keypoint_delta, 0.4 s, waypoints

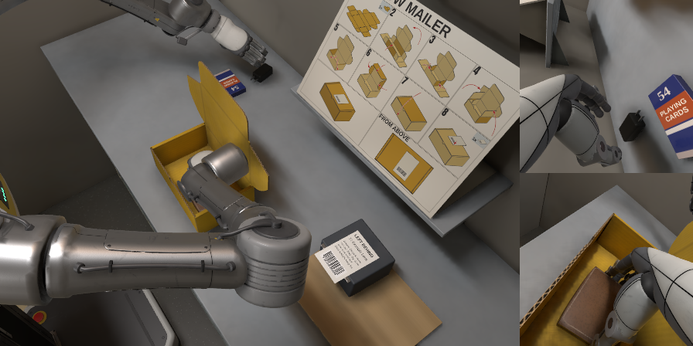R -152 958 644, 0 100 0, -54 0 84, 104, tips 8 -14 131, 25 109 136, 7 106 136, -11 105 132. L -47 891 1064, 40 81 43, -74 1 67, 58, tips 13 -14 134, 25 -89 135, 7 -88 135, -11 -89 132. Base. Camera 1772, -1 81 58, 100 2 0

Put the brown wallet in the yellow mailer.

R500502500493501511507501490t497515503i499495501m500496501r501497500 L500500500497500503503500497t500500500i500500500m500499500r500500500 B500500500
